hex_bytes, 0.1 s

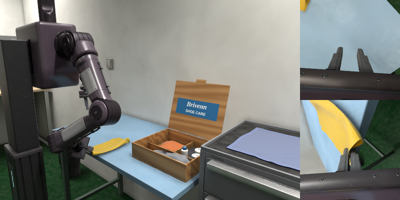R -322 505 1062, 25 58 78, -19 82 -55, 3. L -402 350 1390, 10 99 -10, -98 11 15, 31. Base. Camera 523, 0 21 98, 100 0 0

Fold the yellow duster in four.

8038187FB800800800FFC800800800800800800B82800800800
